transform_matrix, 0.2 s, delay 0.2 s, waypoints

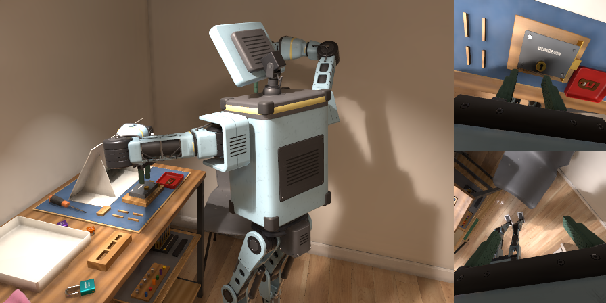R 436 -362 1259, 0 0 -100, 0 -100 0, 110. L 392 360 969, 2 1 -100, 59 -81 0, 42. Base. Camera -921 972 1728, 71 -58 -40, -62 -79 3
right matrix: 1.000 0.001 0.000 0.436 0.001 -1.000 0.002 -0.362 0.000 -0.002 -1.000 1.259; gripper: 0.110
left matrix: 0.809 0.588 0.016 0.392 0.588 -0.809 0.009 0.360 0.018 0.002 -1.000 0.969; gripper: 0.042
base: 0.000 0.000 0.000

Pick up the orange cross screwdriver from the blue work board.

right matrix: 1.000 0.000 0.000 0.436 0.000 -1.000 0.000 -0.362 0.000 0.000 -1.000 1.260
left matrix: 0.152 0.988 0.009 0.362 0.988 -0.152 0.001 0.421 0.002 0.008 -1.000 0.972
